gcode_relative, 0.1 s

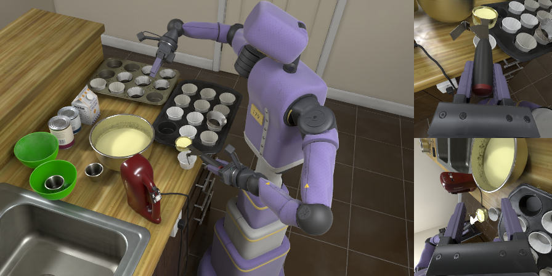R 274 -388 249, 68 47 -56, -19 -62 -76, 49. L 220 -15 124, 26 -90 -35, -96 -28 1, 25. Camera 669 675 1042, -37 -62 -70, -89 46 6

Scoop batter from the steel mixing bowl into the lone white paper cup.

T2 G91 G1 X-2.7 Y3.3 Z-4.0 A0.6 B0.8 C-0.4 S0.0
